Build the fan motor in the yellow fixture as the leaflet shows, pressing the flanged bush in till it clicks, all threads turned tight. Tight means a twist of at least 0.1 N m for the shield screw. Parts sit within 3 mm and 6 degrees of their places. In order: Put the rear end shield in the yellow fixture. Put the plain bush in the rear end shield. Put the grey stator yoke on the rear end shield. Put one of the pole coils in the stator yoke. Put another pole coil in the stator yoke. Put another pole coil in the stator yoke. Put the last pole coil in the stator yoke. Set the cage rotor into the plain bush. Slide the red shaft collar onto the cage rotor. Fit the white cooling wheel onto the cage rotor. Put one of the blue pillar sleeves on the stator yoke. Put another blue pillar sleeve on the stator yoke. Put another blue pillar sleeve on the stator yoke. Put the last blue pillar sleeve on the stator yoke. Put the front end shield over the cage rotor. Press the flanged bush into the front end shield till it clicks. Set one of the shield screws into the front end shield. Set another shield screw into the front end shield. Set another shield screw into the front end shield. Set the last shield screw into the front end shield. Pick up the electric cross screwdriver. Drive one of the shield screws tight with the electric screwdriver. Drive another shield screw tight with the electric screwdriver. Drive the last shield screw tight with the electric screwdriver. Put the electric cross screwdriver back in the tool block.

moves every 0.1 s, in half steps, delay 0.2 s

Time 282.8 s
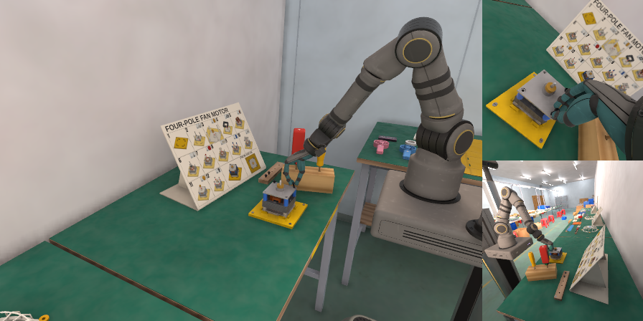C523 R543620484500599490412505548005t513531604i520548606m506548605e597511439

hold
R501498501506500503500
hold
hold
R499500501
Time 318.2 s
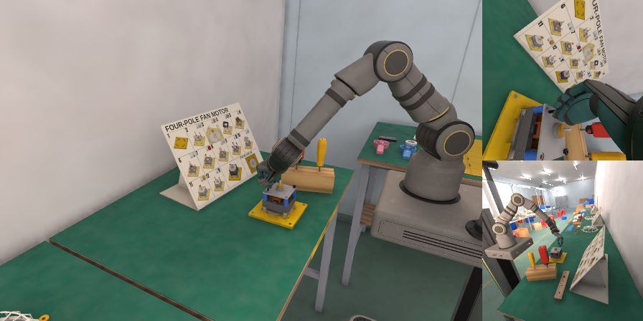C523 R521618475521593531446484583002t513534604i520547605m506550605e583522446

hold
hold
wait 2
R496500504
R490500507501500504500
R486502509503502506500
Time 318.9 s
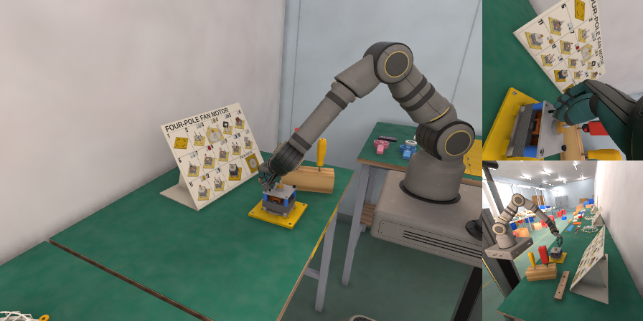C523 R522618474522591534446482582002t513534604i520547605m506550605e582522445

R486502509
R490504507
R494504506500500503500
hold
hold
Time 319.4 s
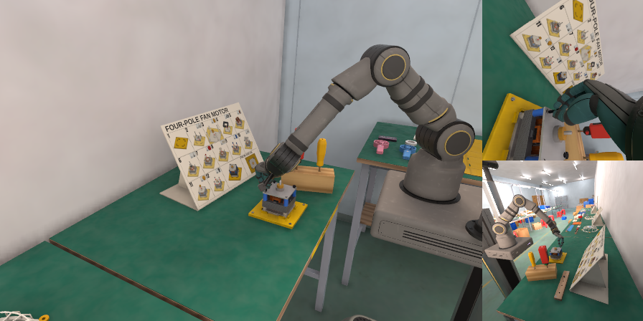C523 R519619476520592535447480583002t513534604i520547605m506550605e581524445

R501500501
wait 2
R501502501
Rt499502500m500497499
R501504501501500501500
hold
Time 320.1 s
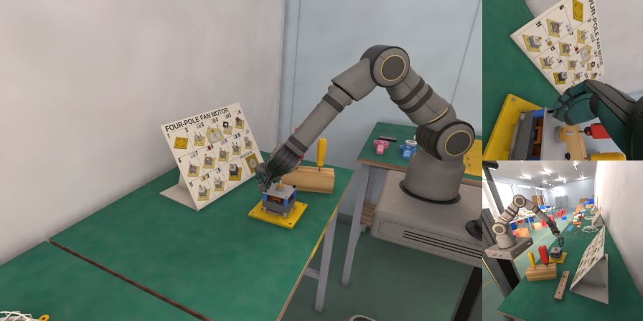C523 R519619476519592535447480582002t513533604i520547605m506550605e581524445

R500502503
hold
Rt500502499m499498499
R501500504t501501499m499499499
R501502504t501501500
